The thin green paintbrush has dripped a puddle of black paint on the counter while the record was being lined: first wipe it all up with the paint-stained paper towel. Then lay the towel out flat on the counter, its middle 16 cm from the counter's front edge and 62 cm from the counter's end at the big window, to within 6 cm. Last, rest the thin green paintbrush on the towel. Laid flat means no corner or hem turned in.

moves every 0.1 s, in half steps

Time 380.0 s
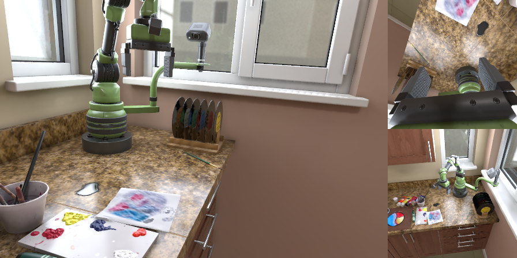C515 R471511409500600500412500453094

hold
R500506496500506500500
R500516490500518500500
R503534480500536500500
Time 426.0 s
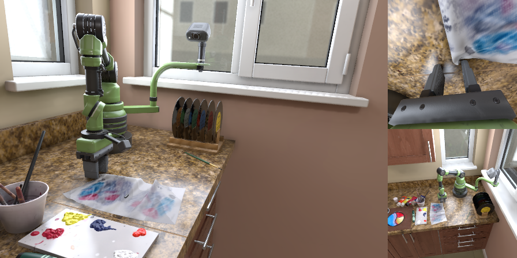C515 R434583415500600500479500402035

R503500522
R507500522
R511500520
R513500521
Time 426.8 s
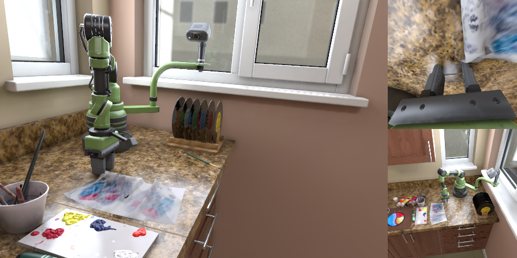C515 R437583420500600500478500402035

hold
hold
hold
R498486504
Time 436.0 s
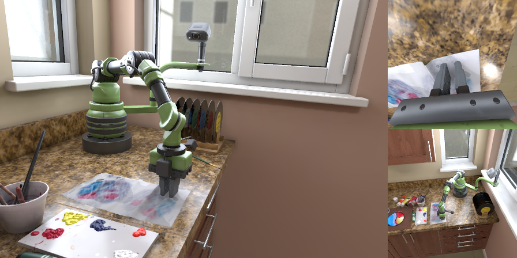C515 R489583393500600500594500465012

R516504489500516500500
R516504489500514500500
R516504491500510500500
R516504491
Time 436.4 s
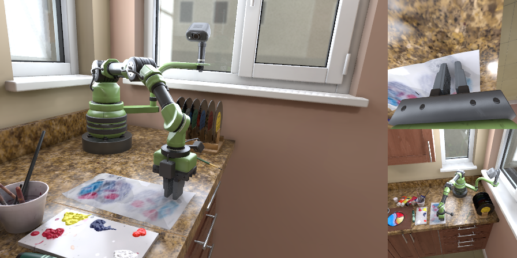C515 R492583391500600500591500458012

R516502491500504500500
R512492495
R506478500500504500505
R502460510500514500500
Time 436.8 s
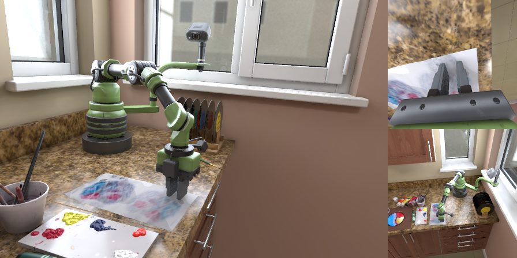C515 R493581391500600500590500456017

R501446518500526500500
R501446522500532500500
R501452522500530500500
R499470514500522500500
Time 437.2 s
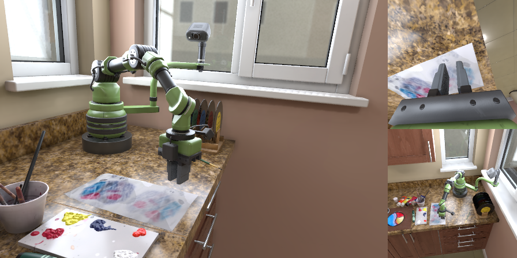C515 R494572394500600500581500442017

R500486508500512500503
R500496502
hold
hold
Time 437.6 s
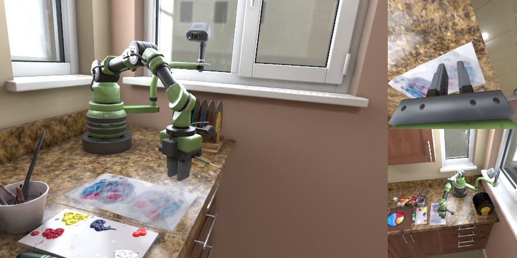C515 R494571395500600500579500439020

R500500500
hold
hold
R504500510500508500500
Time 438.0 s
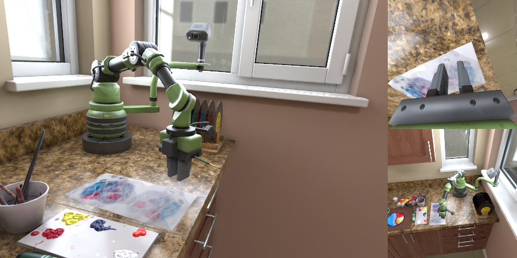C515 R494571395500600500579500439020

R509500522500520500500
R516500543500538500500
R522500559500552500503
R525500573500566500500
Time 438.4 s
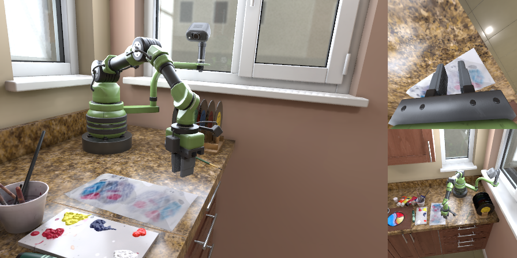C515 R497571402500600500564500423023

R529500581500574500500
R530500585500578500500
R530500587502580500500
R530500587502580500500
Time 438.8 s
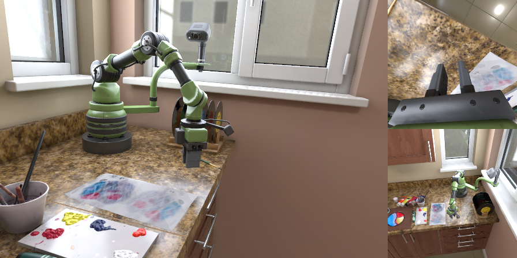C515 R502571416500600500524500403023

R530500587502580500503
R532502589500580500500
R532502589500580500505
R530500587500580498500
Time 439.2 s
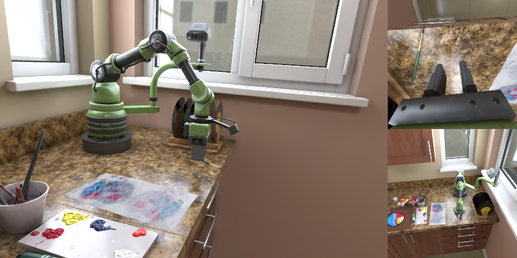C515 R508571431500600500478499403028

R530500585500580498500
R529500581502574500500
R527500573502568500500
R520500557502554500500
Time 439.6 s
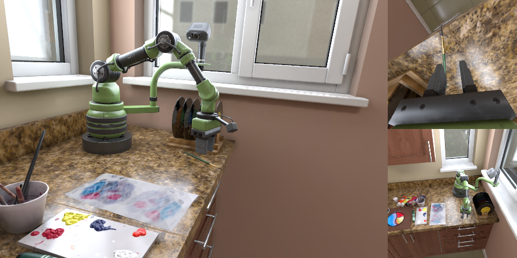C515 R513571445500600500439500421028

R514500541500538500500
R507500522500522500500
R504500510
hold
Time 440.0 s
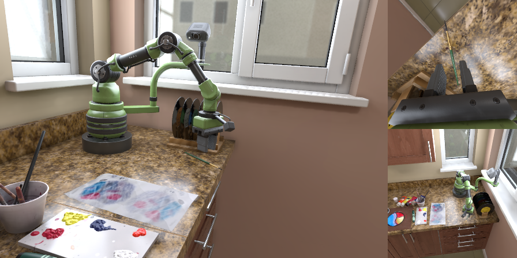C515 R514571449500600500429500430028

hold
hold
R500518500
R500534500
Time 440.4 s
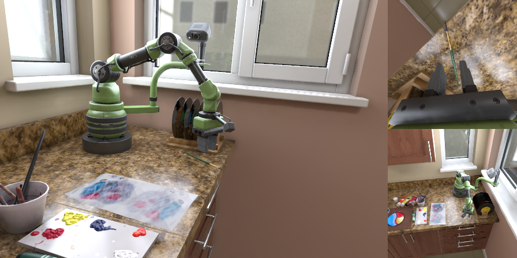C515 R514573449500600500429500429028

R500548500
R498548500500502500497
R500544500
R500538500
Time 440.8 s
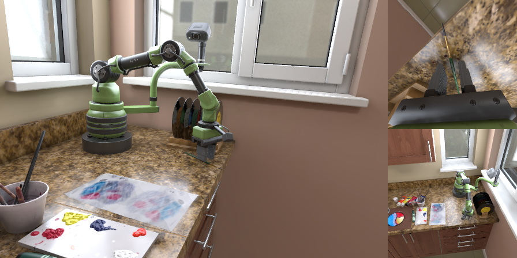C515 R514581449500600500429500430025

R500524500
R500512500
hold
R500500500500500500474
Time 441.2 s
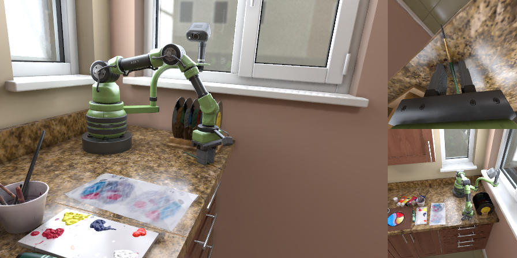C515 R514583449500600500428500430025

hold
hold
hold
hold
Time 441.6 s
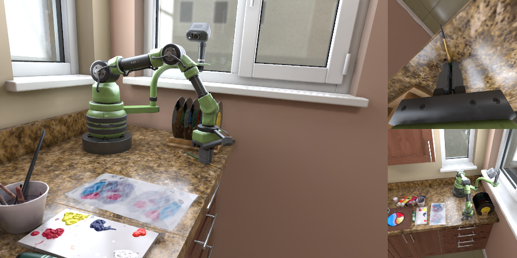C515 R514583449500600500428500430005

hold
R500480500
R498460496500498500500
R489438484500496500500
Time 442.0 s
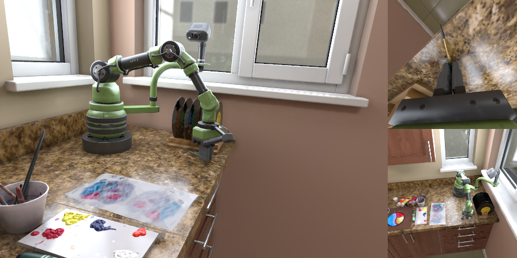C515 R514579448500600500429500430005

R475432465500494500500
R455446434500488500500
R436468407500482500500
R423488389500478500500
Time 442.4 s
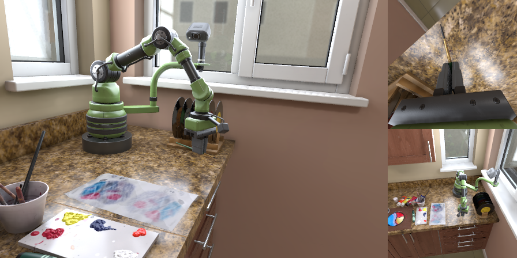C515 R506570437501600500434501424005

R417498382500476500500
R417500380498476502500
R415502378498476502500
R415500378498476502500
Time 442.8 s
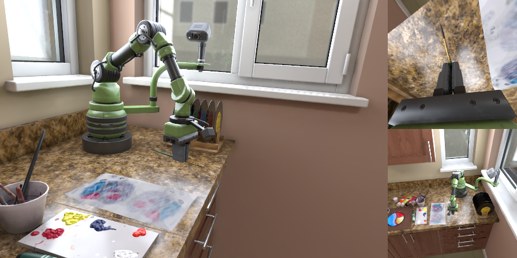C515 R491570417500600500446500416005

R415502378500476500500
R415502378500476500500
R417504380498478502500
R425514391498480502500
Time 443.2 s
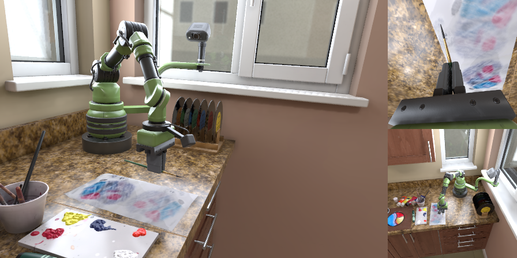C515 R477570397501600500457501410005

R436530407498482502500
R458546440
R479556469
R494554490
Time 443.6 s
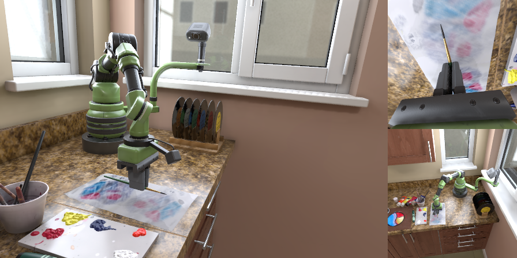C515 R470578388500600500463500407005

R498544498
R500528500
hold
hold
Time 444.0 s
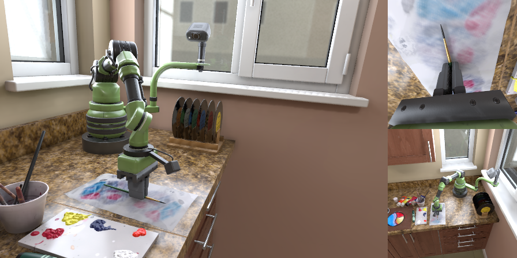C515 R470582387500600500463500407005

hold
hold
hold
hold
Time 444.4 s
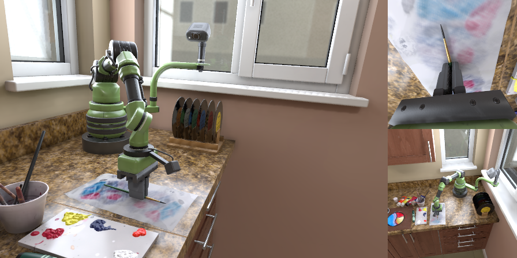C515 R470582387500600500463500407005

hold
hold
hold
hold
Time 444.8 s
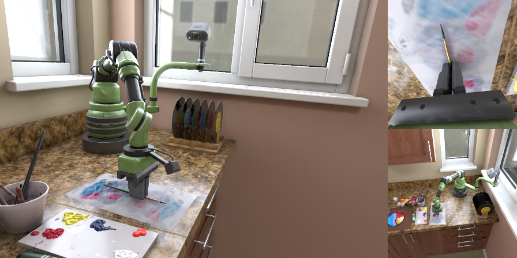C515 R470582388500600500463500407005

hold
hold
hold
R500500500500498500515
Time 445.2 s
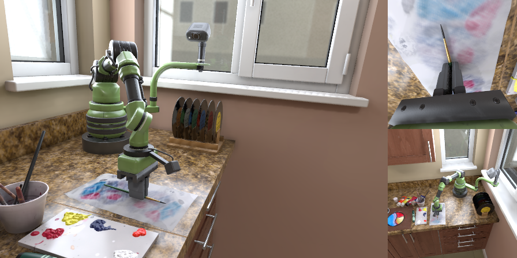C515 R470582387500600500463500407005

hold
hold
hold
R500500500500500500508
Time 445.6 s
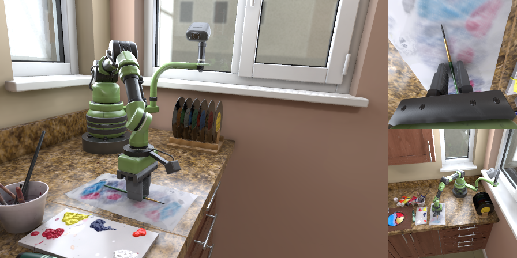C515 R470582387500600500464500407027

hold
R500496500
R500480500
R502462502
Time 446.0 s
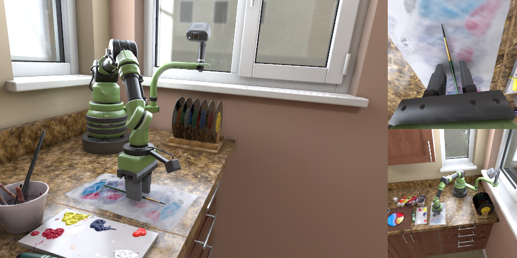C515 R470581388500600500464500407028

R505442512
R511428526500500500506
R520412547
R529400565500500500508
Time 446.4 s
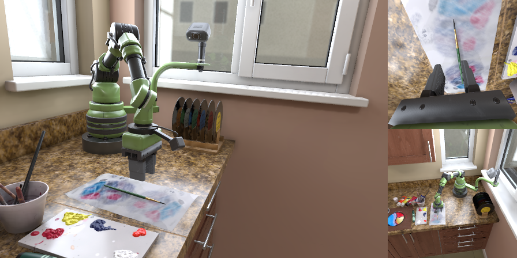C515 R472568392500600499464499407039

R533396575
R533400575
R527418563
R520440549
